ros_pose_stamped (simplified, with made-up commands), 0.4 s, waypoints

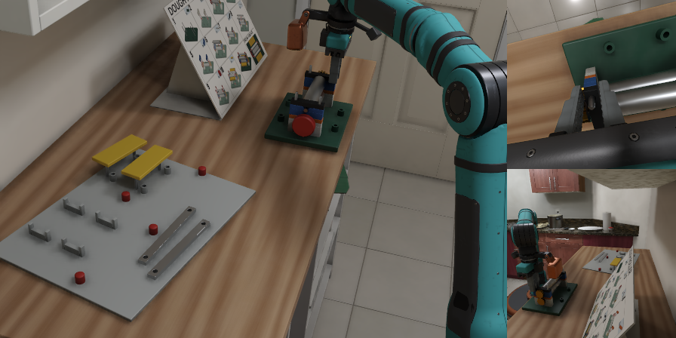R 615 -501 104, 0 0 -100, -23 97 0, 21. Camera 91 934 807, 38 -74 -55, -87 -49 6
pose: {position: {x: 0.6153, y: -0.5012, z: 0.1044}, orientation: {x: 0.116, y: -0.993, z: 0.000, w: 0.000}}
gripper: {position: 0.0213}

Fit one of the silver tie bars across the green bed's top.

pose: {position: {x: 0.6153, y: -0.5012, z: 0.1144}, orientation: {x: 0.116, y: -0.993, z: 0.000, w: -0.001}}
